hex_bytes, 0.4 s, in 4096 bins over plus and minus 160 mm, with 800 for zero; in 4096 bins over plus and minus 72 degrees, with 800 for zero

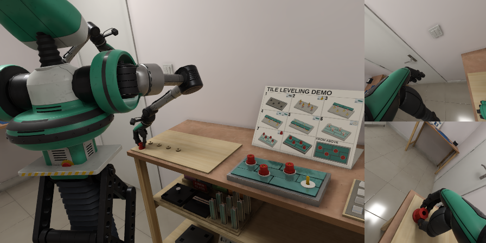R -292 527 1235, -1 100 0, -74 0 67, 20, tips 15 29 124, 24 66 125, 6 62 125, -10 40 63, -21 39 57. L -380 118 1343, 0 100 0, -18 0 -98, 96, tips 15 12 123, 21 -106 124, 4 -106 125, -13 -107 122, -28 -104 102. Base. Camera 1412, -4 33 94, 99 13 0

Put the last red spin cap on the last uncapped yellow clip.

8077FA713800800800F4C7FD8207FC7FE7DF7FA8027EB7F88018067CC80180C7E2800800800800800800000800800800800800800800800800800800800800800800800800800
